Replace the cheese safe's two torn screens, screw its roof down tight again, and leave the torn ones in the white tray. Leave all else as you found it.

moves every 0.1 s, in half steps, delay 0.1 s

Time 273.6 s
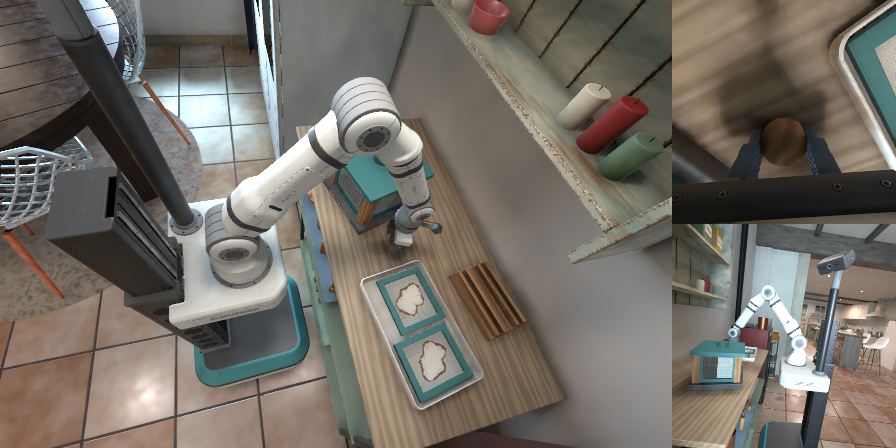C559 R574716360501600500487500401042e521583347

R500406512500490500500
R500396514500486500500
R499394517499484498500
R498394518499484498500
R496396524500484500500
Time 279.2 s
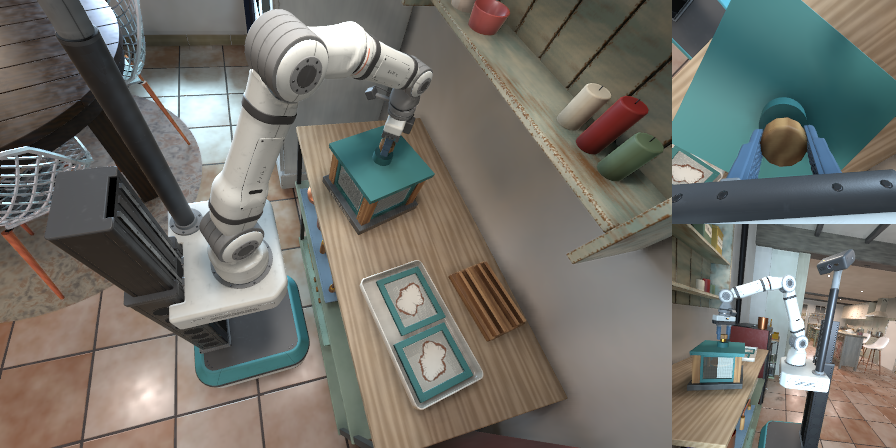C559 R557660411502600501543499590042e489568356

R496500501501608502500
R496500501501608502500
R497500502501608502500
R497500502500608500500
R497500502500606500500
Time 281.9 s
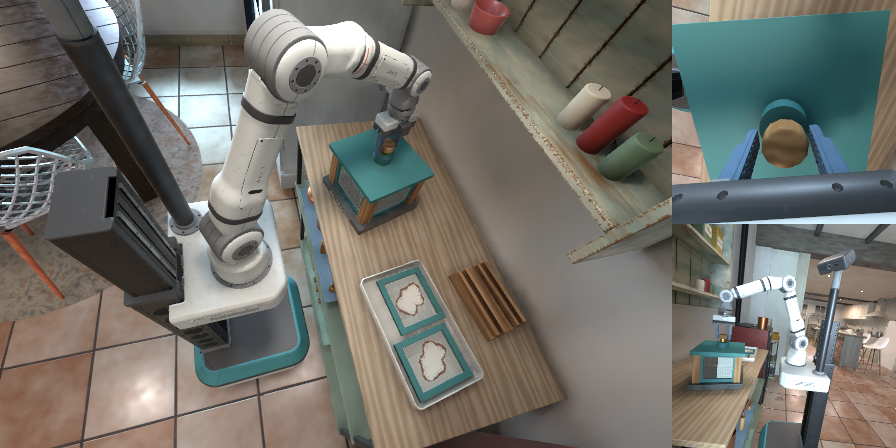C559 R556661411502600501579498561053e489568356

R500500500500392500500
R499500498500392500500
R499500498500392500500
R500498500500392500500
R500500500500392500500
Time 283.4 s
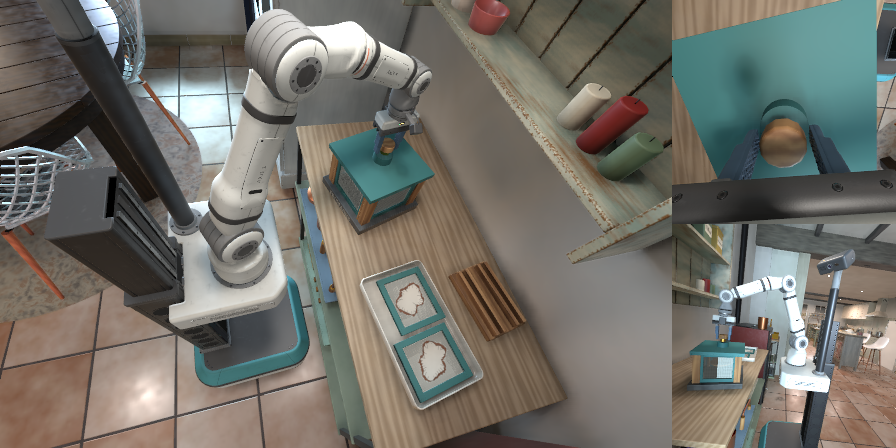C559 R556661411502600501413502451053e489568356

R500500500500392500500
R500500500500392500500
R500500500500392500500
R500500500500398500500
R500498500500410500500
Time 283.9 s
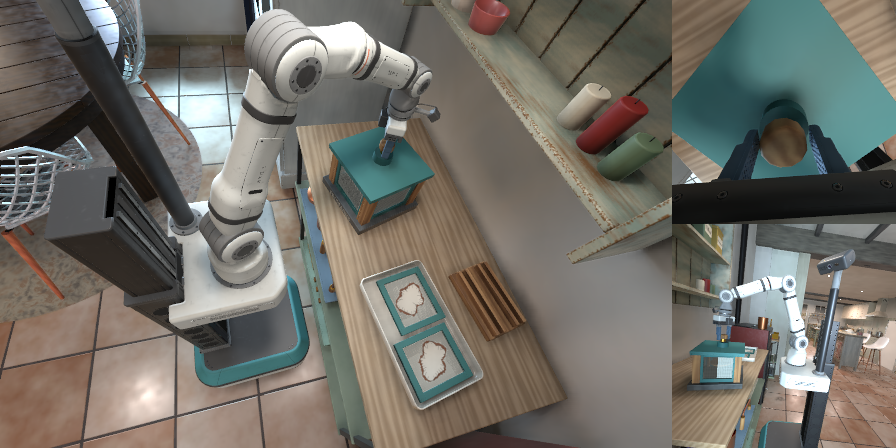C559 R556661411501600501494501400053e489568356

R500498500500438500500
R500500500502472499500
R500500500
R499498498500500500500
hold
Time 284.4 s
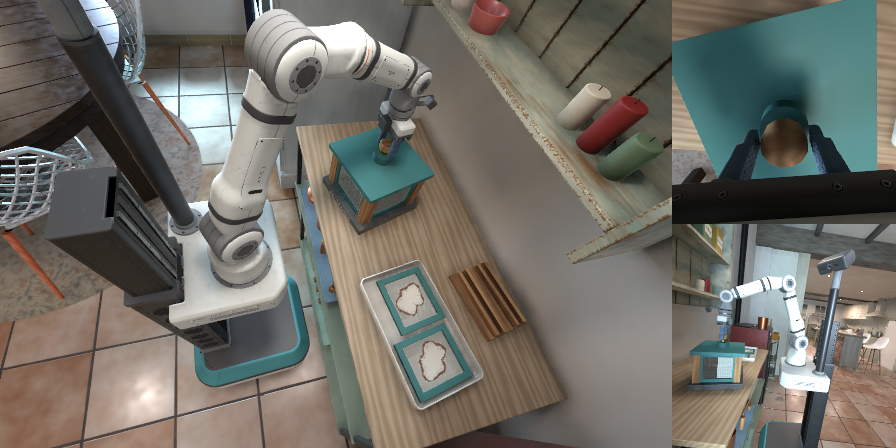C559 R556661411501600501540501408053e489568356

R500500500
R500500500500500500460
R500500500500500500460
R500500500500500500460
R500500500500500500460
R500500500500500500490
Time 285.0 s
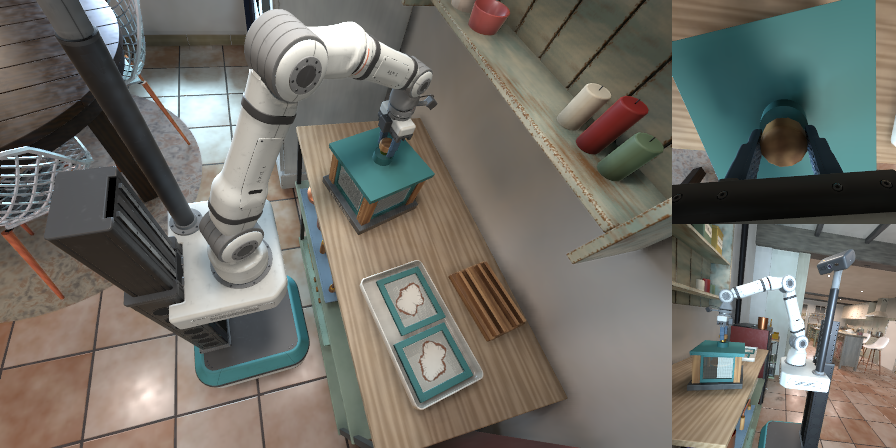C559 R556661411501600501540500408044e489568356

R500500500500500500490
R500500500500516500490
R500500500500546500500
R500500500500576500500
R500500500500596500500
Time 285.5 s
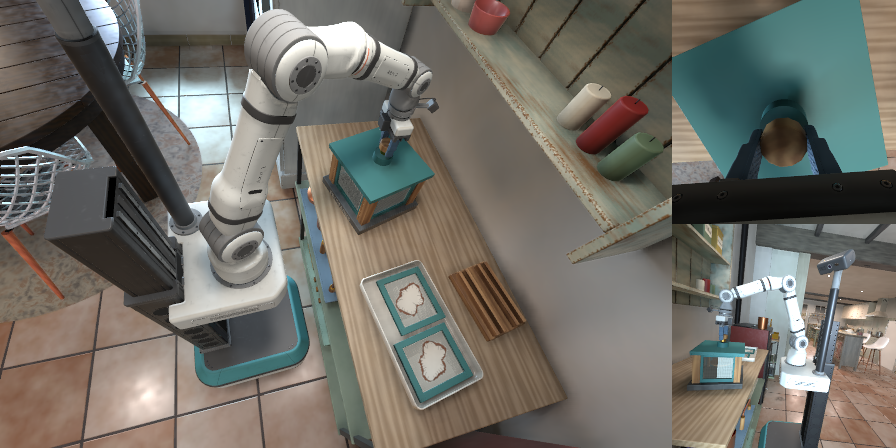C559 R556661411501600501518501402043e489568356

R500500500500604500500
R500500500500606500500
R500500500500608500500
R499500498500608500500
R499500498500608500500
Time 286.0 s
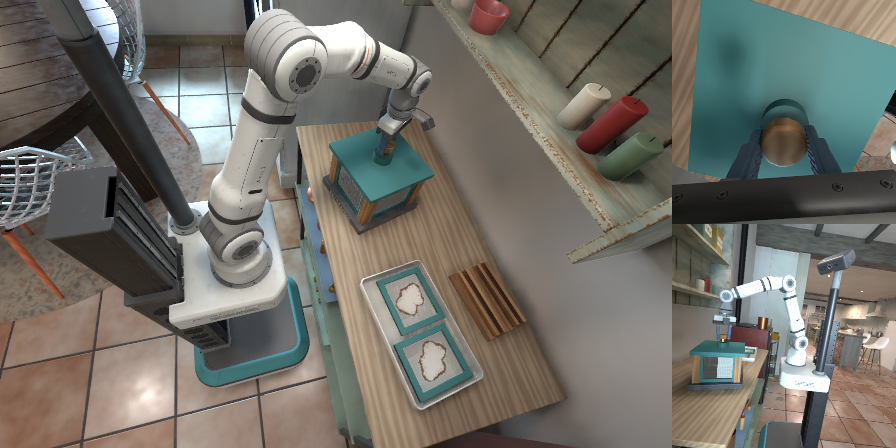C559 R556661411502600501430502429043e489568356

R499500498501608502500
R499500498501608502500
R499500498501608502500
R498500497501608502500
R498500497501610502500
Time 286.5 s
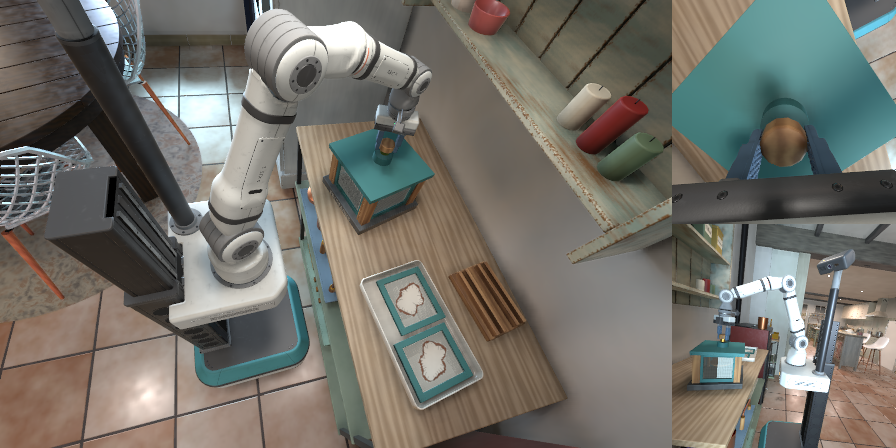C559 R557661411502600501402502521043e489568356

R496500498501610502500
R496500498501608502500
R496500498501608502500
R496500498501608502500
R496500498501608502500
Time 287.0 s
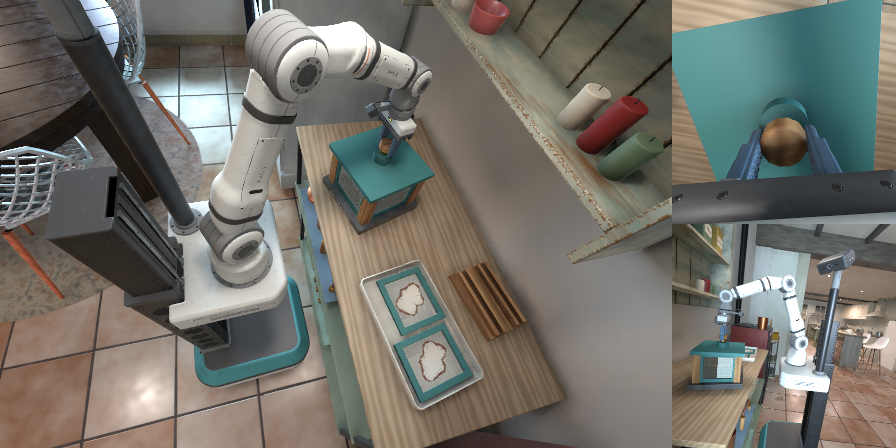C559 R557661411502600500465500594043e489568356

R496500501501608502500
R496500501501608502500
R496500501503608501500
R496500501503608501500
R496500501503608501500
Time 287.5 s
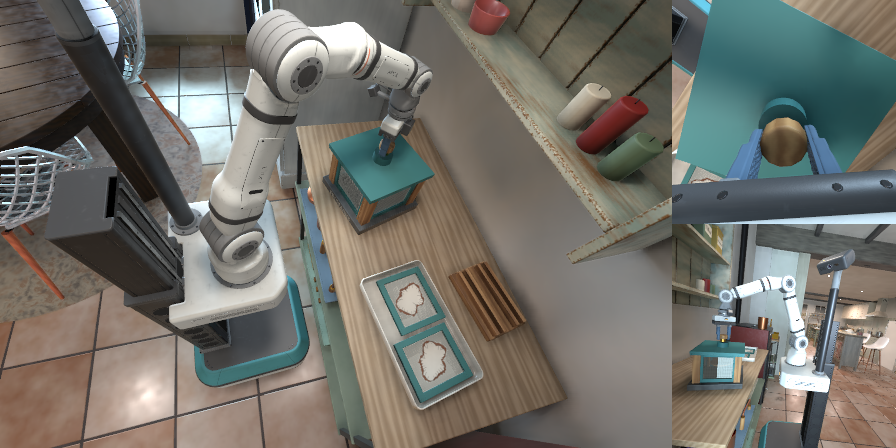C559 R557661411501600500560499580043e490568356

R497500502502608499500
R497500502502608499500
R498500501502608499500
R498500501502608499500
R499500503502602499500
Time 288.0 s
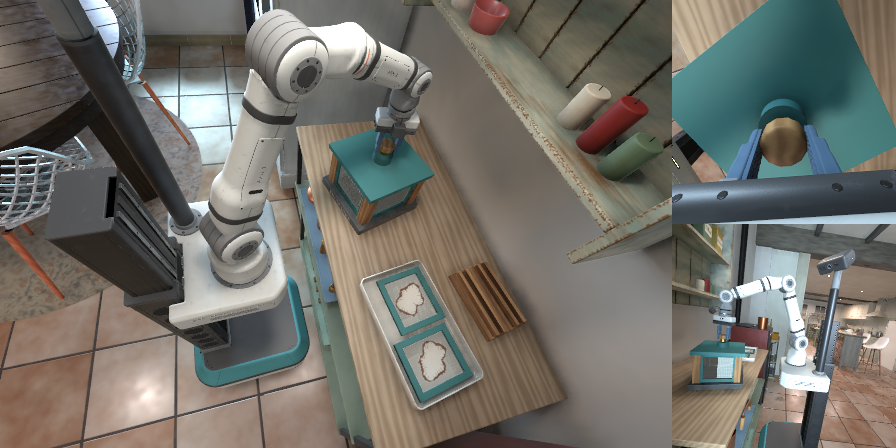C559 R556661410501600501600499494043e489568356

R499500503500590500500
R499500503500562500500
R499500503502530499500
hold
hold
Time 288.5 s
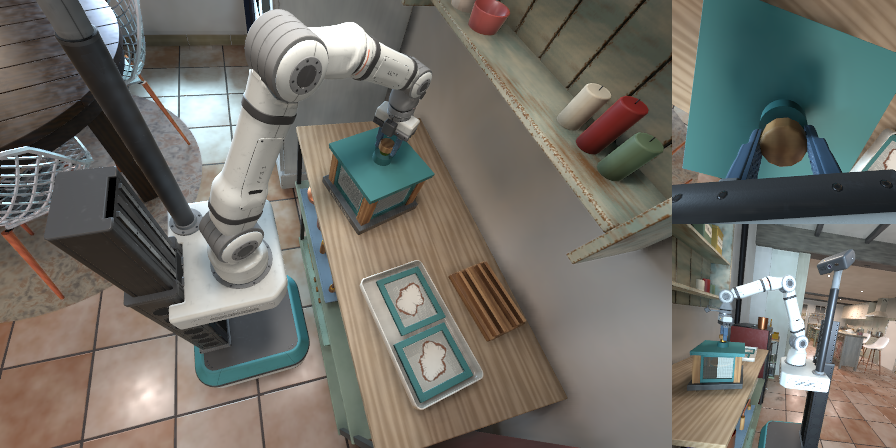C559 R556661411501600501580500440043e489568356

R501500502500498500510
hold
hold
hold
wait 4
R499498498500498500500
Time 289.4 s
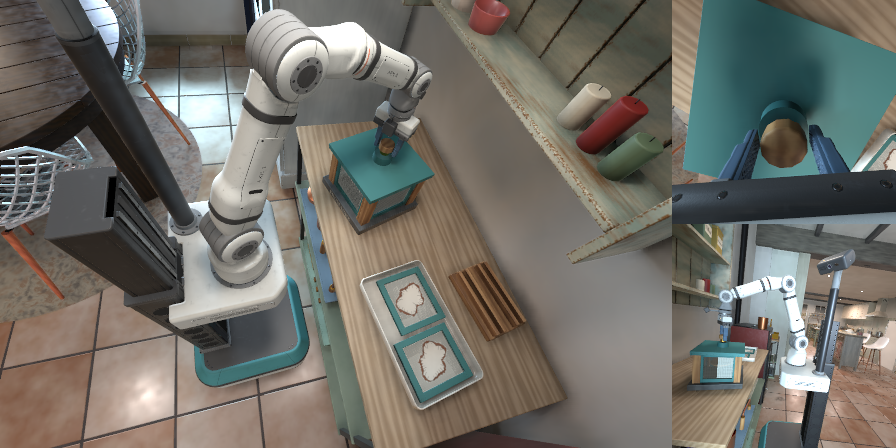C559 R556661411501600501580500441053e490568356

R500500500500474500500
R500500500502444499500
R500500500502418499500
R499498498500402500500
R500500500500394500500
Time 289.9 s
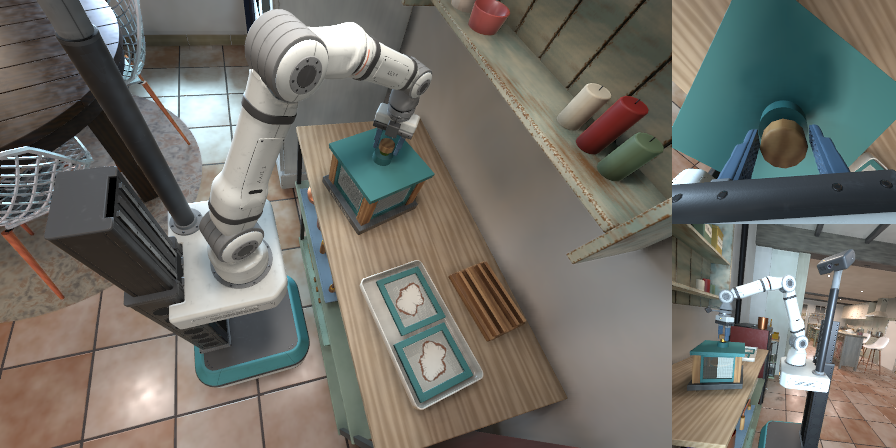C559 R556661411501600501596499473053e489568356

R500500500500392500500
R500500500500392500500
R498500501500392500500
R500500500500392500500
R500500500500392500500
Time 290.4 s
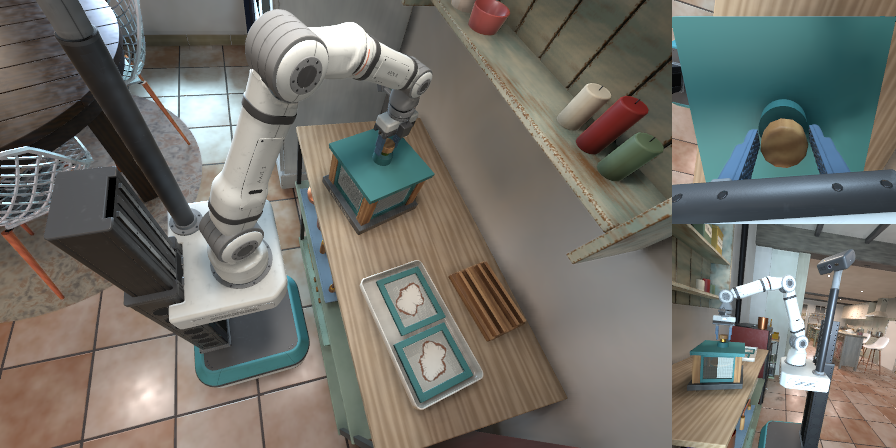C559 R556661411501600501575499566053e490568356

R499498498502392499500
R500500500502392499500
R500500500500392500500
R500500500499392498500
R500500500499392498500
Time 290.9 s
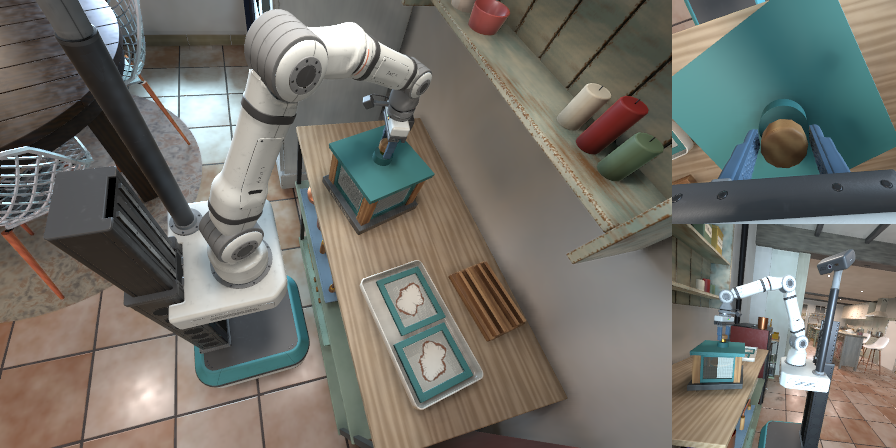C559 R556661411501600501485499599053e489568356

R499498498500392500500
R500500500500392500500
R500500500500392500500
R498500501500392500500
R500500500500392500500
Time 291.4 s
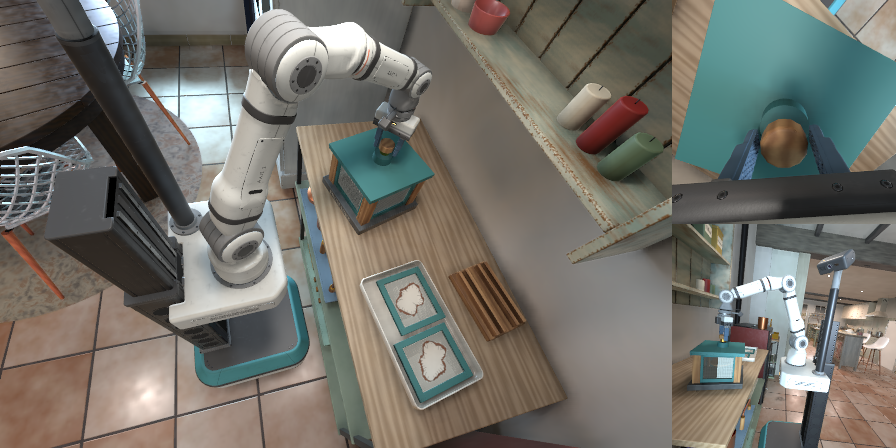C559 R556661411501600501409501541053e489568356

R500500500500392500500
R500498500500392500500
R500498500500392500500
R500500500502392499500
R500500500502392499500
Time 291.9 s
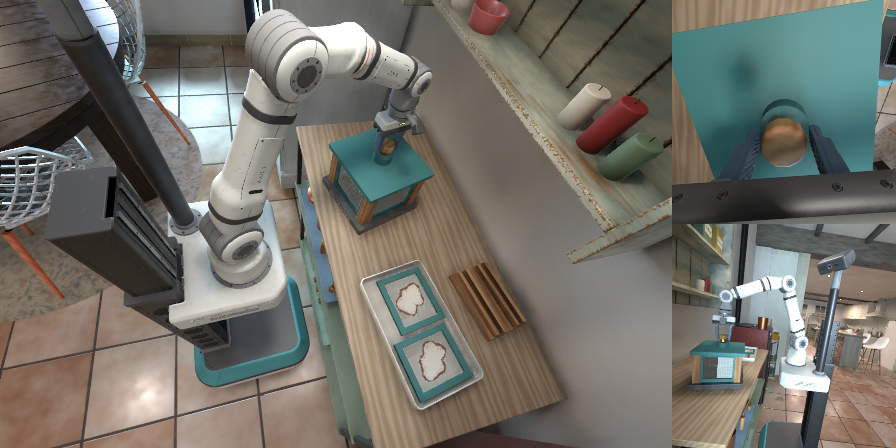C559 R556661411501600501416501446053e490568356

R499500498499392498500
R500500500499392498500
R500500500500392500500
R500500500500402500500
R500500500500418500500
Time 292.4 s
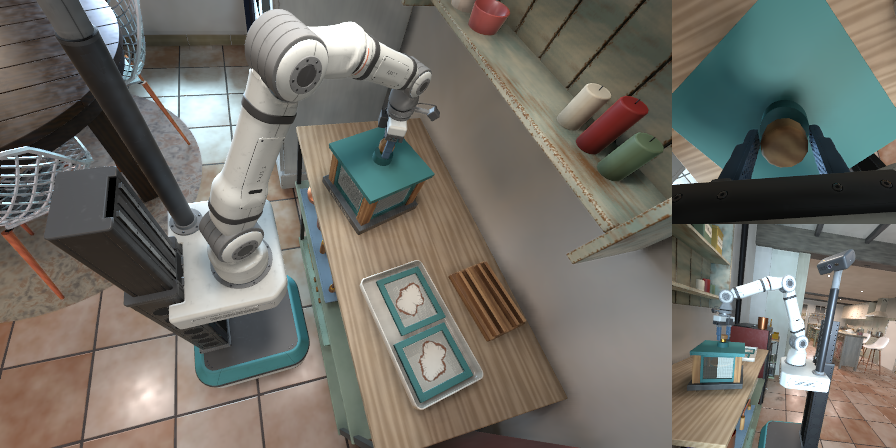C559 R556661411501600501500501400053e489568356

R500498500500448500500
R500498500500478500500
hold
hold
R500500500500502500460
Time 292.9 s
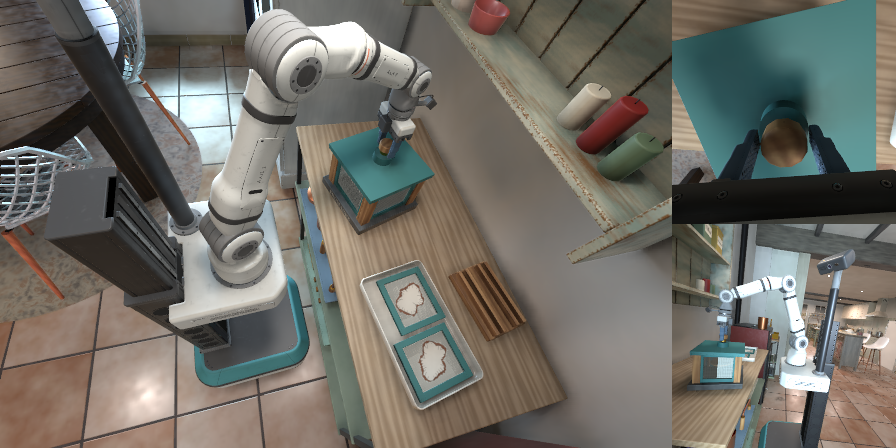C559 R556661411502600500540500409053e489568356

R500500500500500500460
R500500500500500500460
R500500500501500502490
R500500500500512500490
R500500500500540500490
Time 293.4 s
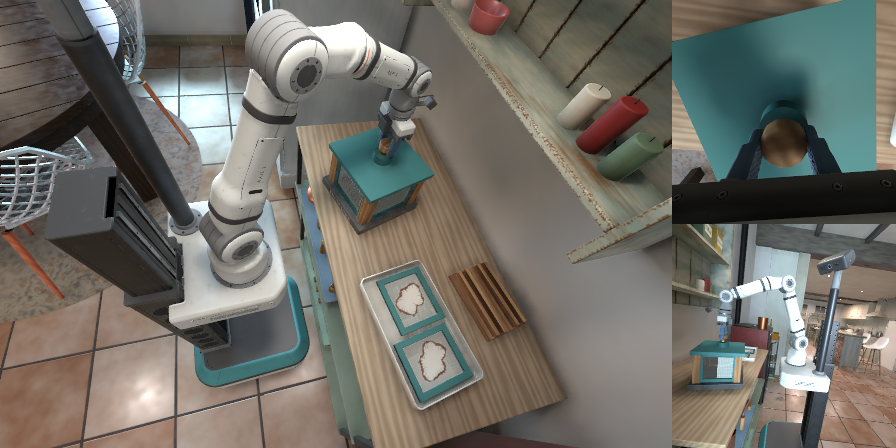C559 R556661411501600500539500408043e490568356

R500500500503570501490
R500500500500592500500
R500500500500604500500
R500500500500608500500
R500500500500608500500
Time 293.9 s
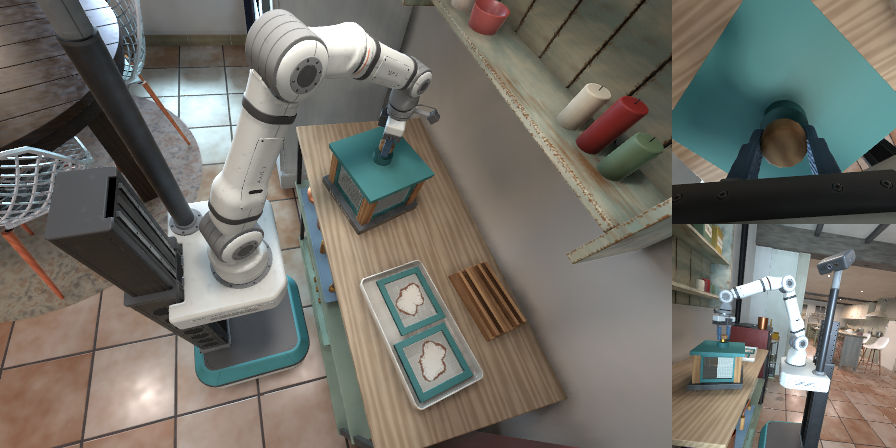C559 R556661411501600501466501406042e490568356

R500500500500608500500
R500500500500608500500
R500500500500608500500
R500500500500608500500
R500500500500608500500
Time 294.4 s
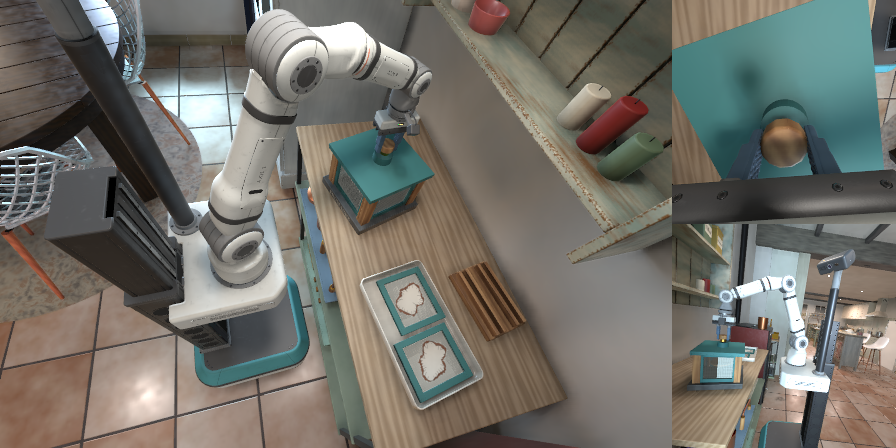C559 R556661411501600501403501477042e490568356

R500500500500608500500
R500500500500608500500
R499500498500608500500
R499500498500608500500
R499500498500608500500
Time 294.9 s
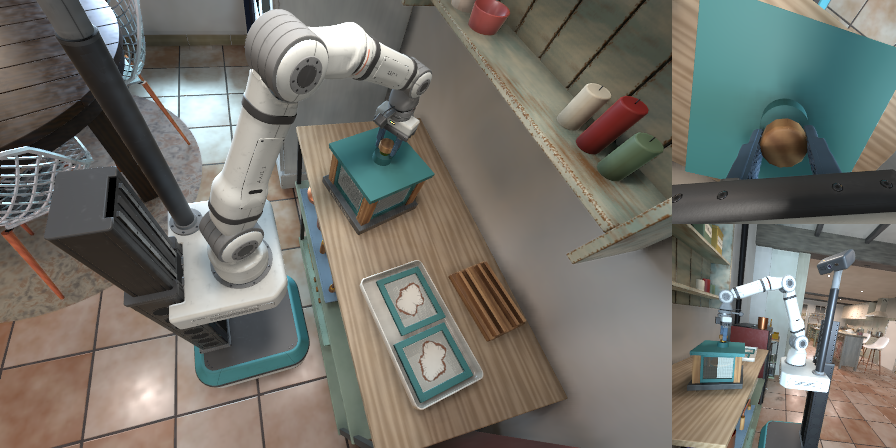C559 R556661411501600501428500570042e489568356

R499500498500608500500
R497500499500608500500
R498500501500608500500
R498500501500608500500
R498500501501608502500
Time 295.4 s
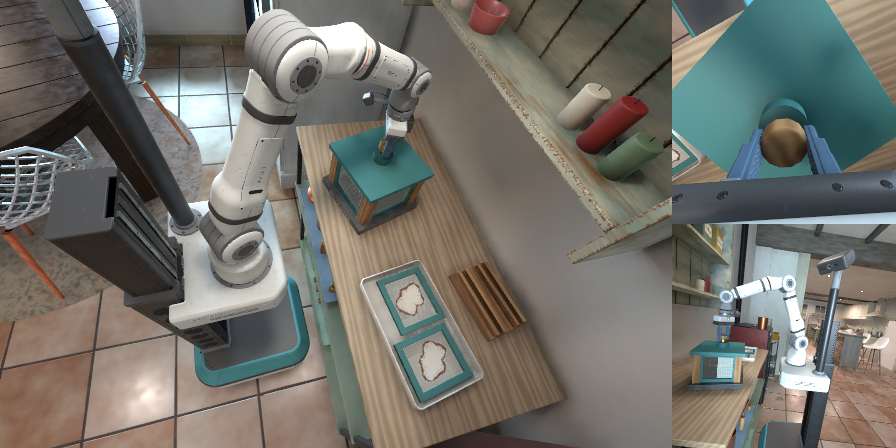C559 R557661411502600501520499598042e489568356

R498500501501608502500
R498500501501608502500
R498500501501608502500
R498500501501610502500
R498500501501610502500
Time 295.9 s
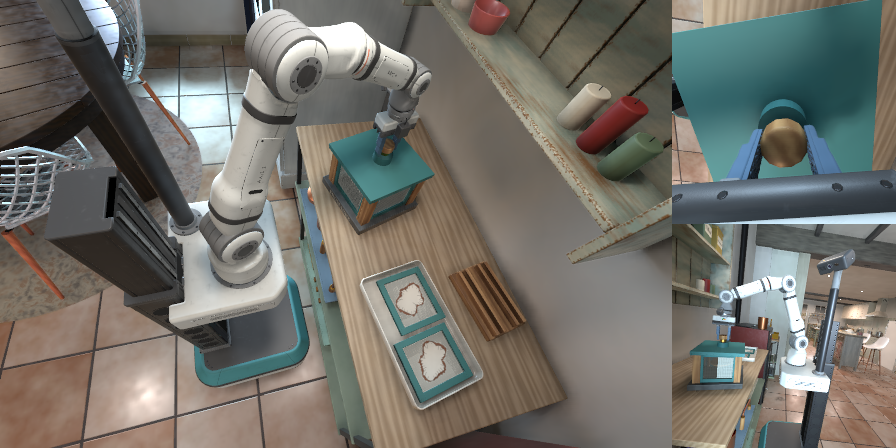C559 R556661411502600501593498536042e489568356

R498500501501608502500
R498500501501602502500
R498500501501590502500
R498500501501570502500
R498500501501536502500
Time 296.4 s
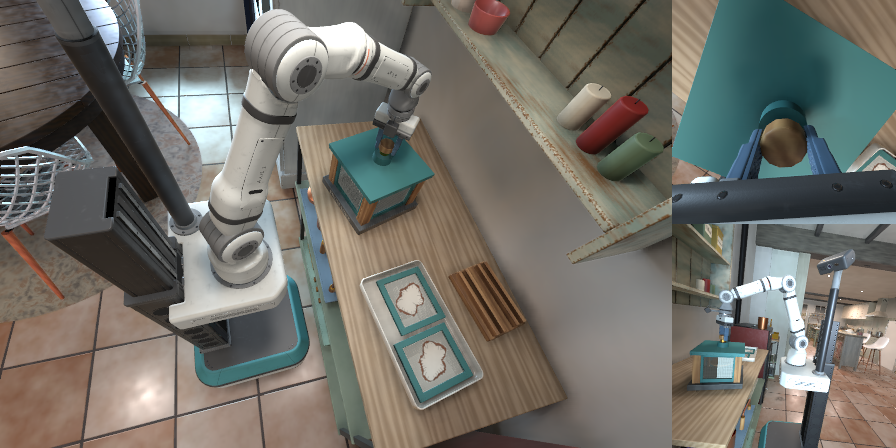C559 R556661411502600501586499449042e489568356

hold
hold
R500500500501500502511
hold
hold
hold
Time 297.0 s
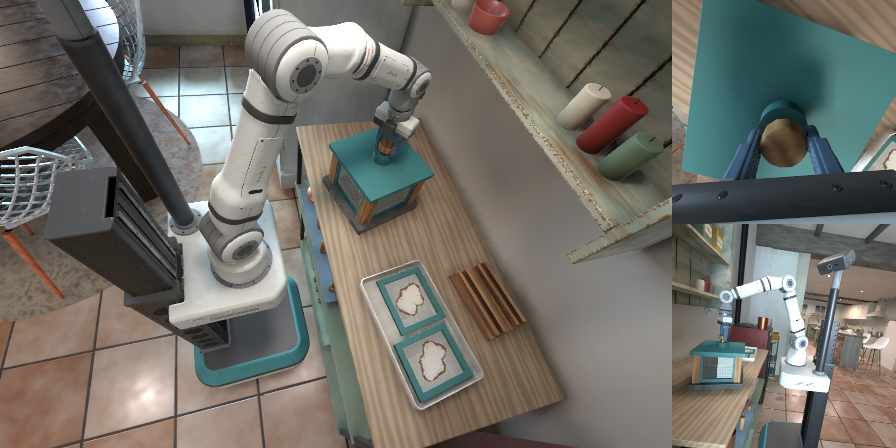C559 R556661411502600501581499441051e489568356

R500500500500498500500
R498500501500476500500
R498500501500444500500
R499498498500418500500
R499498498500402500500
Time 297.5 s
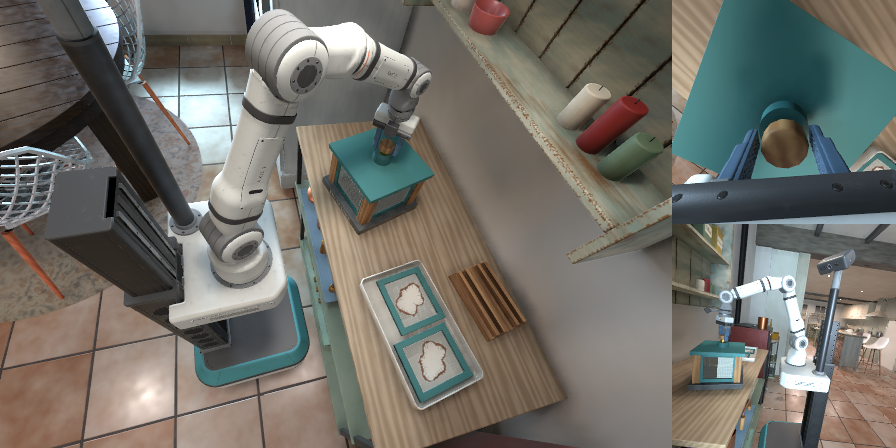C559 R556662411501600501594499465053e490568356

R500500500500394500500
R500500500500392500500
R500500500500392500500
R500500500500392500500
R500500500500392500500
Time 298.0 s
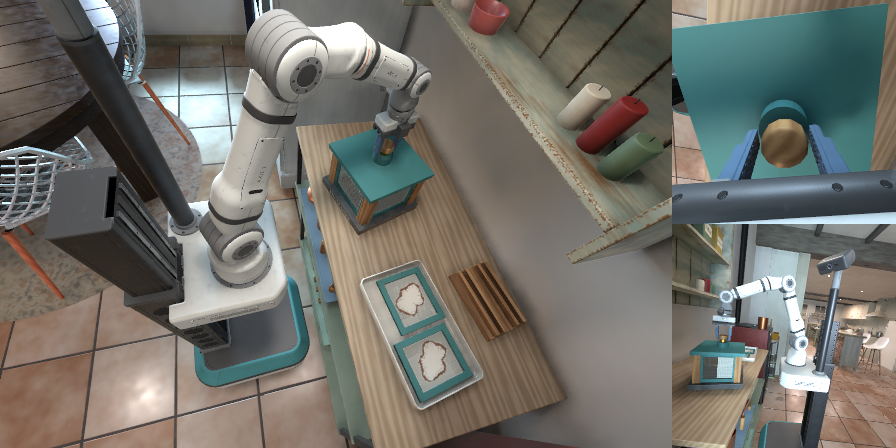C559 R556661411501600501582499558053e489568356

R500500500500392500500
R500498500500392500500
R500498500500392500500
R500500500500392500500
R500500500500392500500
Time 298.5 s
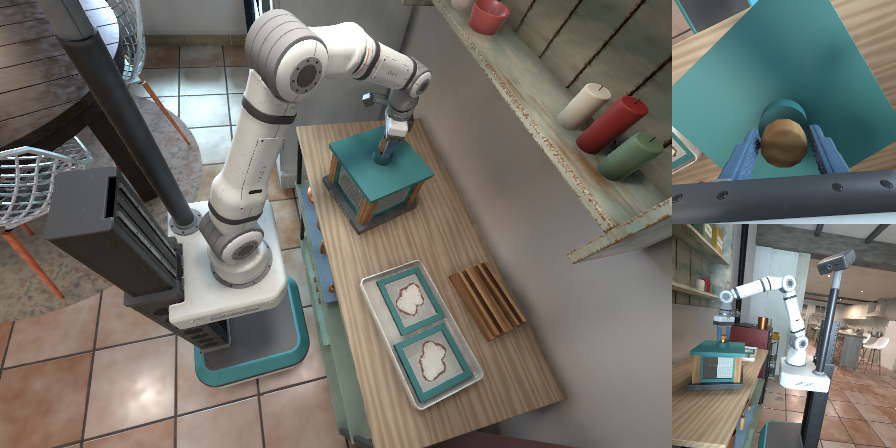C559 R556661411502600501495499600053e489568356

R500500500500392500500
R500500500500390500500
R500500500500392500500
R499500498500392500500
R499500498500392500500
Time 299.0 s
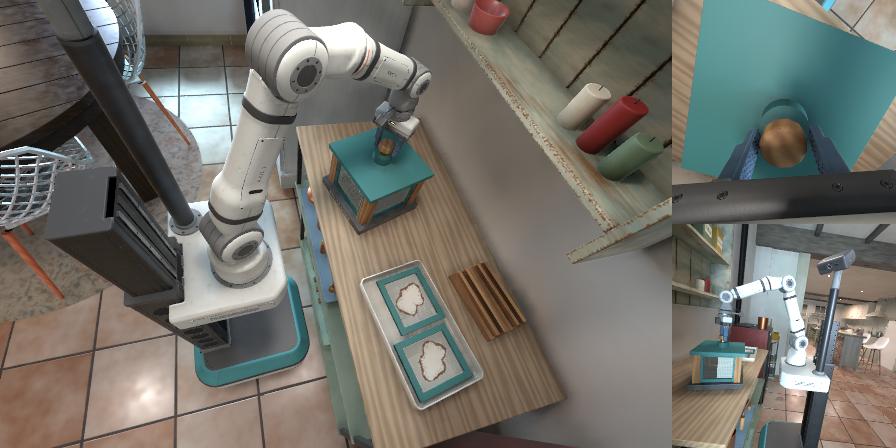C559 R556661411501600501413501550053e490568356

R500498500500392500500
R500498500500392500500
R500500500500392500500
R500500500500392500500
R500500500500392500500
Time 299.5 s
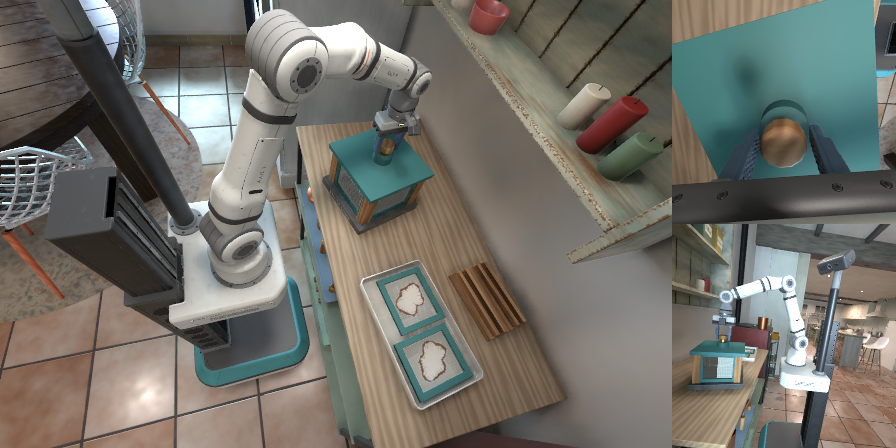C559 R556661411501600501411501454053e490568356

R500500500502392499500
R500500500502392499500
R500498500500392500500
R500500500500392500500
R500500500500402500500
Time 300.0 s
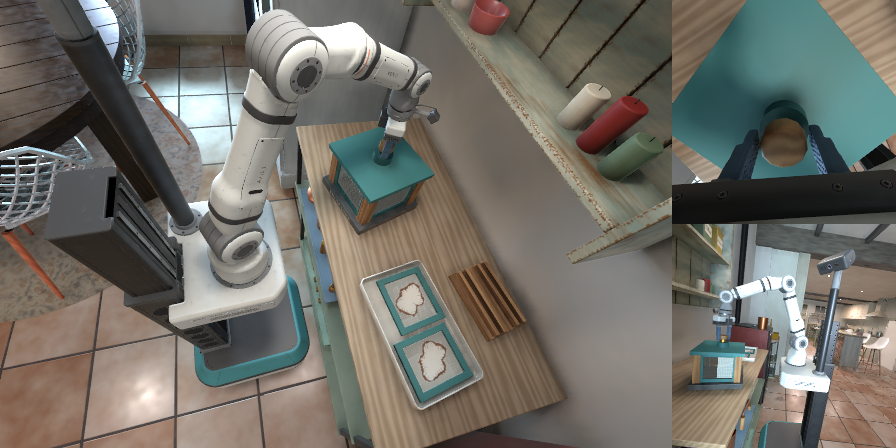C559 R556661411501600501491501400053e490568356

R499500498502418499500
R500500500502448499500
R500500500500478500500
hold
hold
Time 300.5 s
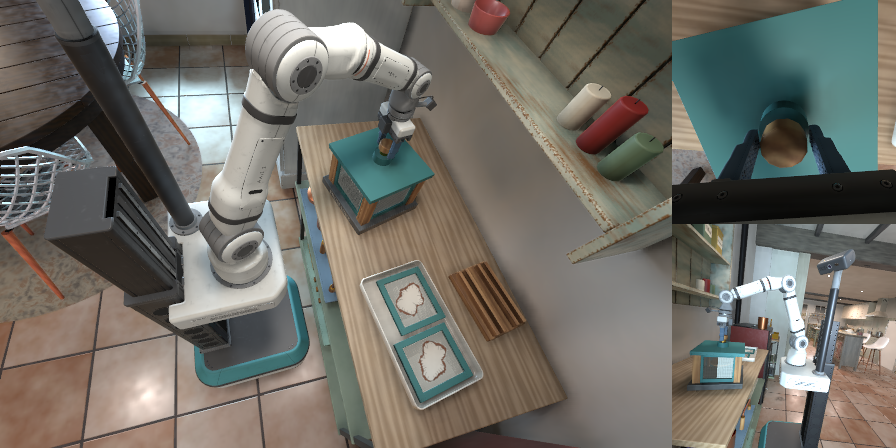C559 R556662411501600501541501409053e490568356

R500498500500502500460
R500498500500502500460
R500500500500500500460
R500500500500500500460
R500500500500500500490
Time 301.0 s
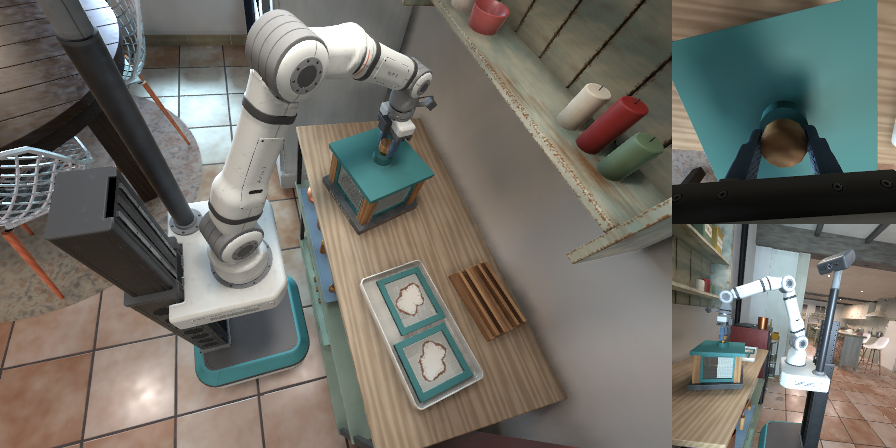C559 R556661411501600501540500408044e490568356

R500500500500500500490
R500500500500512500490
R500500500500538500490
R500500500500566500500
R500500500500588500500
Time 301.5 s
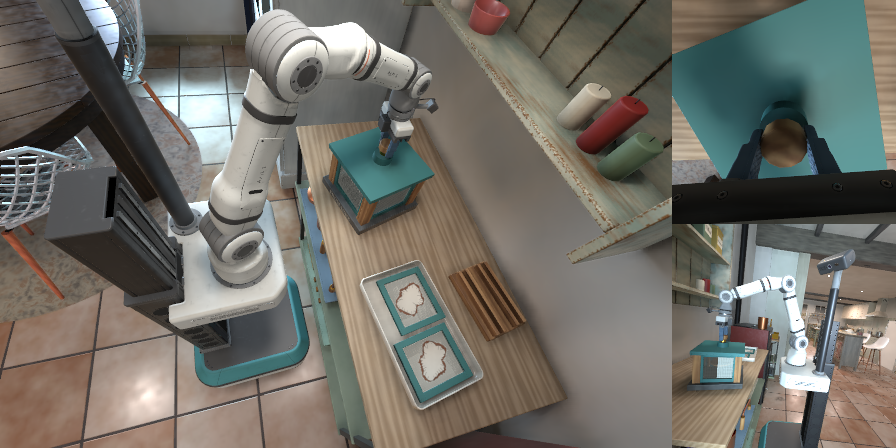C559 R556661411501600501522501403042e490568356

R500500500500600500500
R500500500500604500500
R500500500500604500500
R500500500500604500500
R500500500500606500500
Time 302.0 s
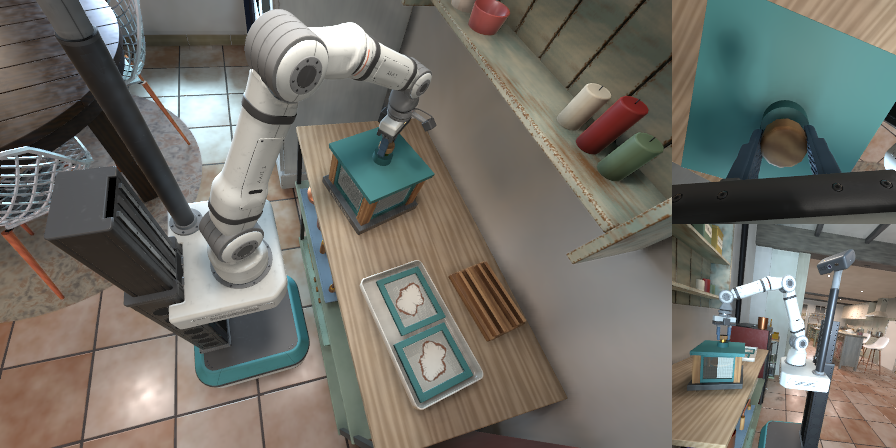C559 R556661411502600501436502424042e489568356

R500500500500606500500
R500500500500604500500
R500500500501604502500
R500500500501604502500
R500500500501604502500
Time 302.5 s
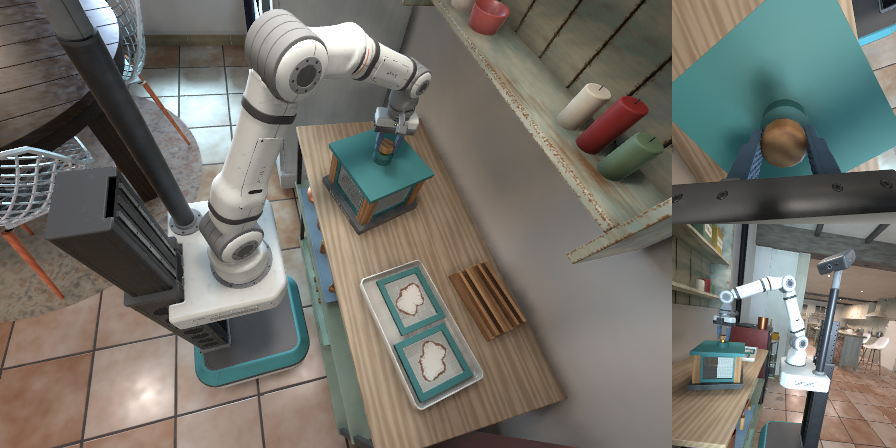C559 R556661411502600501401502510042e489568356

R500500500501604502500
R498500501501606502500
R498500501501606502500
R498500501501604502500
R498500501501604502500
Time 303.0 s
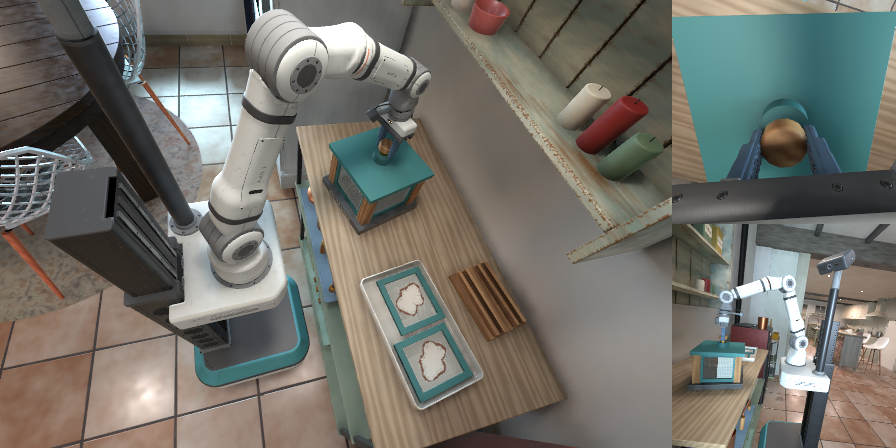C559 R556662411502600500452501588042e489568356

R498500501501604502500
R498500501501604502500
R498500501503604501500
R498500501503606501500
R498500501503606501500
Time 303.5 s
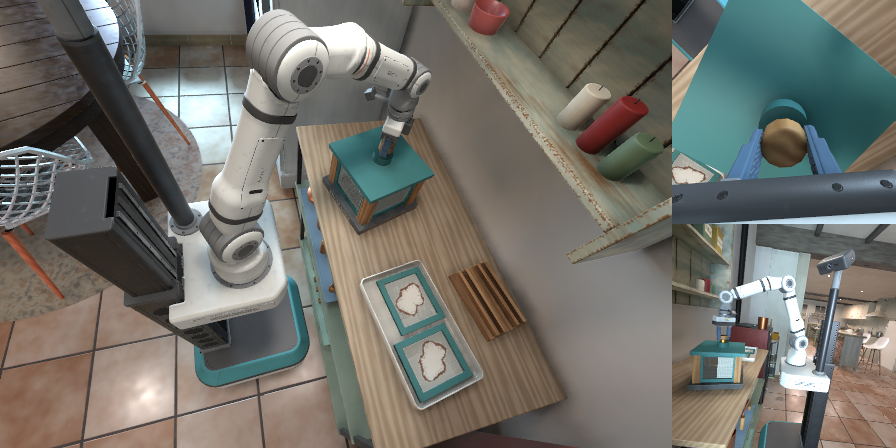C559 R556662411502600500544499590042e490568357

R498500501503604501500
R498502501502604499500
R498504501502604499500
R498506501502604499500
R500508500502600499500
